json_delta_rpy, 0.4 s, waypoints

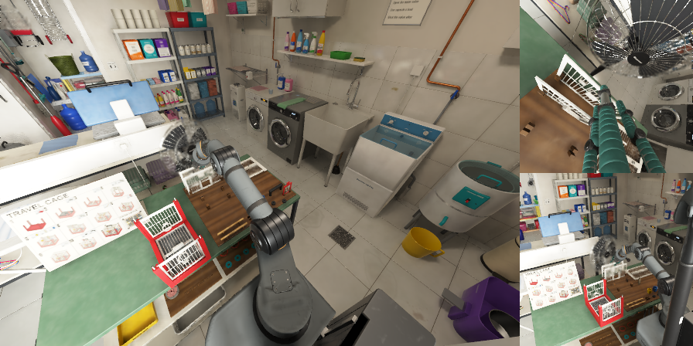R 897 -109 183, 68 -1 -73, 73 0 68, 41. Base. Camera 5 117 847, 59 -47 -66, -62 -78 0

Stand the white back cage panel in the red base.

{"arm": {"position": {"x": 28.0, "y": 0.5, "z": -26.5}, "rotation": {"roll": -0.1, "pitch": -0.1, "yaw": 0.2}}}
